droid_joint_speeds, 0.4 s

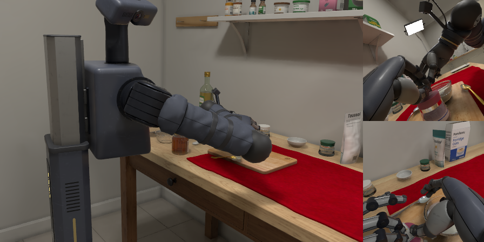R joints 66 16 -80 109 7 -92 133, 575 52 861, 51 50 -70, 78 -60 15, 71, tips 15 4 124, 24 89 125, 6 90 125, -10 40 66, -21 39 60. L joints 36 48 -45 91 -24 49 92, 529 109 860, 12 -85 -51, -21 48 -85, 0, tips 15 -43 122, 20 -57 125, 3 -58 126, -13 -110 121, -30 -107 101. Torso joints 556. Base. Camera -241 -1083 1230, 42 88 -23, 90 -43 2

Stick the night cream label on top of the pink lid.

[0.01, 0.02, 0.02, 0.02, 0.02, 0.00, -0.01, 0.27, 0.000, 0.000, 0.000, 0.000, 0.000, 0.000, 0.000, 0.000, 0.000, 0.000, 0.000, 0.000, 0.000, 0.000, 0.000, 0.00, 0.00, 0.00, 0.00, 0.00, 0.00, 0.00, 1.00, 0.000, -0.005, -0.001, 0.002, 0.022, -0.005, 0.001, 0.014, -0.008, 0.000, 0.000, 0.000, 0.000, 0.000, 0.000, 0.000, 0.000, 0.000, 0.000]
